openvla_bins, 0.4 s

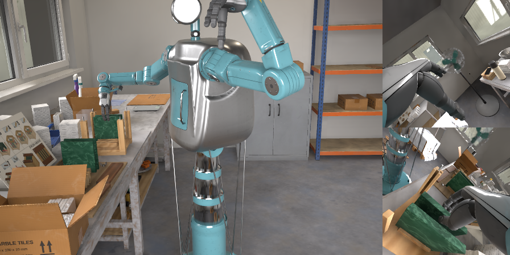R -459 -51 2036, 4 96 27, 0 27 -96, 9, tips 15 37 123, 23 61 125, 6 60 124. L 62 -233 932, -22 95 -20, 30 26 92, 96, tips 15 12 123, 21 -106 124, 4 -106 125. Base. Camera 666, -3 -96 -27

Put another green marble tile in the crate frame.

128 130 126 128 128 128 31 127 107 138 129 139 132 129 141 134 128 128 128 128 128 128 255 128 128 128 128 128 128 128 128 128 128 128 128
